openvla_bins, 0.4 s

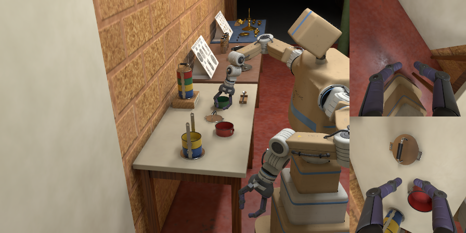R 275 -58 2040, -24 85 47, 94 32 -10, 25, tips 0 -21 146, 0 21 146. L 259 335 1226, -35 85 40, -63 -53 57, 25, tips 0 21 145, 0 -20 146. Base. Camera 1722, -9 -89 -44

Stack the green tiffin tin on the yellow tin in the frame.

153 99 195 115 170 152 51 128 128 128 128 128 128 128 128 128 128 128 128 51 128 128 128 128 128 128 128 128 128
